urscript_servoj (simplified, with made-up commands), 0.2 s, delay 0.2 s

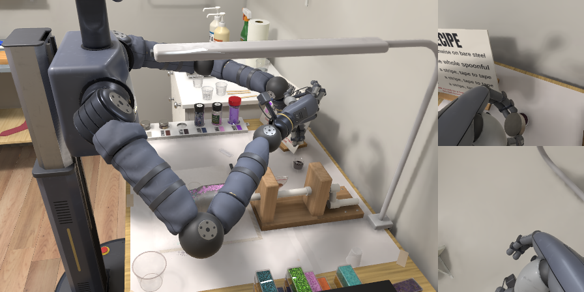R joints 44 43 -47 111 -18 -14 149, 604 -63 365, 31 95 2, 88 -29 36, 55, tips 15 12 124, 24 82 126, 6 82 126, -10 40 66, -22 39 60. L joints 74 17 -79 72 -130 79 -67, 670 39 114, 7 -45 -89, -64 -70 31, 34, tips 15 -21 124, 24 -70 125, 7 -70 125, -10 -43 56, -22 -42 51. Torso joints 661. Base. Camera 169 -966 811, 18 81 -56, 98 -19 3
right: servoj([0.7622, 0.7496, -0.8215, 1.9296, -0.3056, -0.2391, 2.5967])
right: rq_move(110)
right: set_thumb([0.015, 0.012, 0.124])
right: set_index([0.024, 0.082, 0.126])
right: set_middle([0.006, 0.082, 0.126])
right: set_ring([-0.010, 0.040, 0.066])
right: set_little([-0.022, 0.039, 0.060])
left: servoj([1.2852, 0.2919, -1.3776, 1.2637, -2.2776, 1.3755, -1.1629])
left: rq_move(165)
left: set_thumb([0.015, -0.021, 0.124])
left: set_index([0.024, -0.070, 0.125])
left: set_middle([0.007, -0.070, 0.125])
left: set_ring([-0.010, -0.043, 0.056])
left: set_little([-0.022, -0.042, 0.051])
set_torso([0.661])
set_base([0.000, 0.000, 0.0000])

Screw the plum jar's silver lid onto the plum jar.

right: servoj([0.7722, 0.7536, -0.8311, 1.9326, -0.3025, -0.2443, 2.5927])
right: rq_move(108)
right: set_thumb([0.016, 0.011, 0.124])
right: set_index([0.023, 0.082, 0.126])
left: servoj([1.2597, 0.1777, -1.4914, 1.1560, -2.4801, 1.4070, -1.0918])
left: rq_move(205)
left: set_thumb([0.016, -0.037, 0.121])
left: set_index([0.023, -0.062, 0.123])
left: set_middle([0.007, -0.061, 0.123])
left: set_ring([-0.010, -0.044, 0.055])
left: set_little([-0.021, -0.041, 0.051])
set_torso([0.660])
set_base([0.000, 0.000, -0.0001])
